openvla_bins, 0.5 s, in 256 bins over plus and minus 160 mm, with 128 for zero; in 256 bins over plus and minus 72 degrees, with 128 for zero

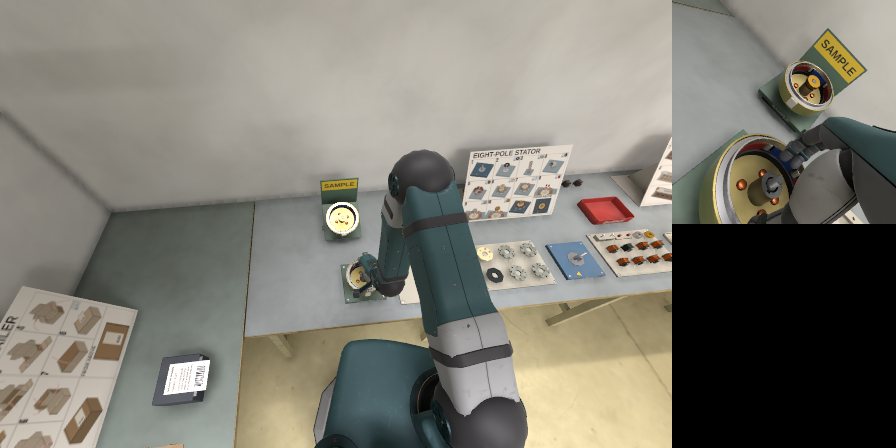R 104 178 947, 0 55 83, -19 -82 54, 69, tips 17 9 125, 21 92 126, 4 94 125. Base. Head 14 55. Camera 1758, 0 -57 -82

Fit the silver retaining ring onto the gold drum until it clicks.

128 105 95 128 128 128 195 128 128 128 128 127 128 128 126 128 128 128 128 128 128
